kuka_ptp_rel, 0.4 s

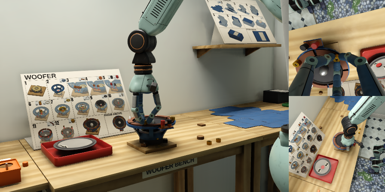R joints -25 30 106 -6 36 -15, 423 206 114, 0 0 -100, 72 70 0, 11, tips 0 -14 146, 12 6 146, -12 7 146. Torso joints 280. Base. Camera -349 746 321, 81 -57 -14, -58 -82 -3

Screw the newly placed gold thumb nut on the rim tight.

PTP_REL {A1 -0.12, A2 0.14, A3 -0.24, A4 -0.38, A5 0.30, A6 45.40}
GRIP(0.0)
